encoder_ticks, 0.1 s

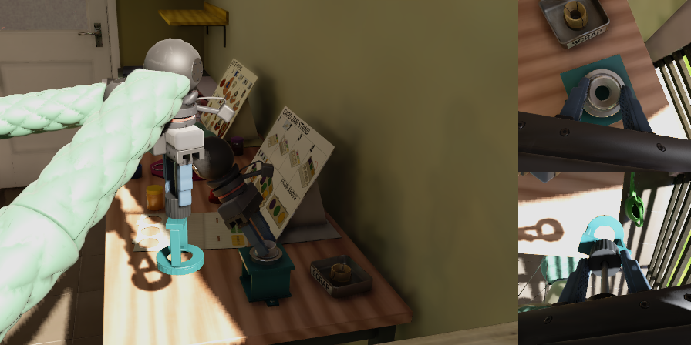R joints 106 73 -77 116 -73 113 -143, 598 -443 280, 0 0 -100, 17 -98 0, 42. L joints 97 0 -92 84 -109 65 50, 795 -370 107, 43 -36 -83, -64 -77 0, 41. Torso joints 478. Camera 407 -1232 637, 37 85 -37, 92 -38 3
3257,2876,1172,3371,1221,3334,426,42,3153,2045,1000,3004,808,2784,2622,41,478

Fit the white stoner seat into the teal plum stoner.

3258,2876,1173,3369,1222,3336,426,32,3153,2044,1000,3003,809,2785,2622,33,477
